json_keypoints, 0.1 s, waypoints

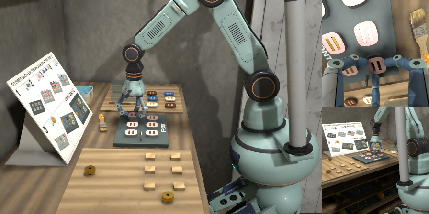R 432 -49 37, 0 0 -100, 70 -71 0, 40, tips 0 -27 133, 25 15 133, -24 15 133. Base. Camera 361 1170 539, -3 -93 -36, -100 2 3
{"arm": {"points": [432.7, -49.6, 156.7, 411.3, -28.1, 36.8, 453.5, -70.8, 36.6], "thumb": [0.0, -27.2, 133.2], "index": [24.6, 14.9, 132.8], "middle": [-23.9, 14.8, 132.6]}, "base": [0.0, 0.0, 0.000]}

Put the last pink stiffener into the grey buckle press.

{"arm": {"points": [433.7, -48.8, 151.1, 416.5, -33.1, 31.2, 448.8, -65.1, 31.0], "thumb": [0.0, -17.7, 128.3], "index": [14.2, 8.8, 126.3], "middle": [-14.3, 8.4, 127.1]}, "base": [-1.1, -0.6, 0.000]}
